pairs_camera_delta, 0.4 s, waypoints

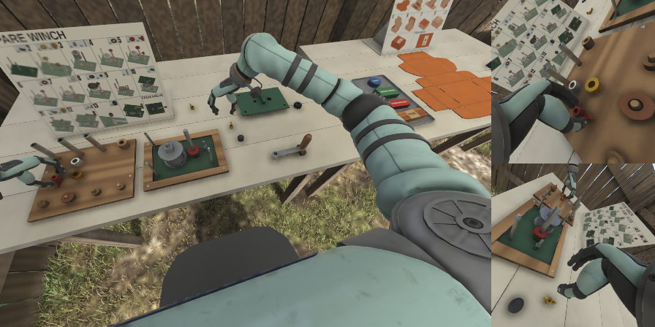R -71 -173 539, -3 50 87, -100 -7 0, 37, tips 12 14 104, 20 64 105, 5 64 105. L -575 42 491, -4 50 86, -13 85 -50, 28, tips 13 -20 104, 20 -61 105, 5 -61 104. Base. Camera 500, 4 -50 -87

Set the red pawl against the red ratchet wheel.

R: position x=+0 y=+0 z=+0 grip=+1 thumb thumb_x=+0 thumb_y=+0 thumb_z=+0 index index_x=+0 index_y=+0 index_z=+0 middle middle_x=+0 middle_y=+0 middle_z=+0 | L: position x=-1 y=+1 z=+1 grip=+1 thumb thumb_x=+0 thumb_y=+2 thumb_z=+1 index index_x=+0 index_y=+1 index_z=+1 middle middle_x=+0 middle_y=+1 middle_z=+2 | base forward=+0 left=+0 turn_left=+0.0
